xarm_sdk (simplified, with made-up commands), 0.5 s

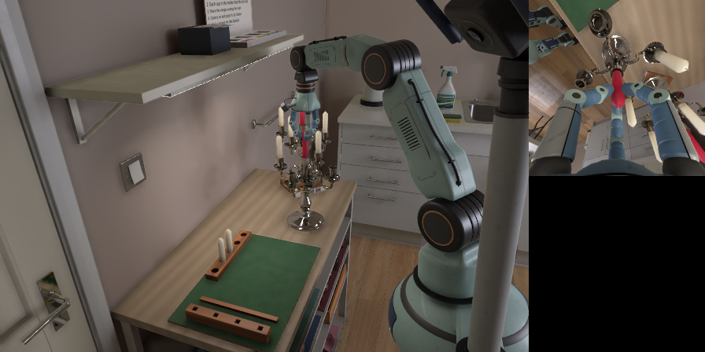R 439 -343 342, 0 -1 -100, 50 -86 1, 15, tips 0 -14 147, 14 8 146, -15 9 146. Base. Camera 82 816 775, 37 -82 -43, -92 -39 -4
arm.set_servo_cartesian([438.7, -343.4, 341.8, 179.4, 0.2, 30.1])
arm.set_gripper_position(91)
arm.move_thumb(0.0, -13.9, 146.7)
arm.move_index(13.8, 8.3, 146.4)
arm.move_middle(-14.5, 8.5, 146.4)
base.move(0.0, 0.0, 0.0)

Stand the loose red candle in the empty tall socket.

arm.set_servo_cartesian([438.8, -343.8, 337.5, 179.4, 0.2, 30.1])
arm.set_gripper_position(0)
arm.move_thumb(0.0, -8.7, 144.5)
arm.move_index(5.9, 4.3, 142.4)
arm.move_middle(-7.5, 3.7, 142.4)
base.move(0.0, -0.1, 0.0)
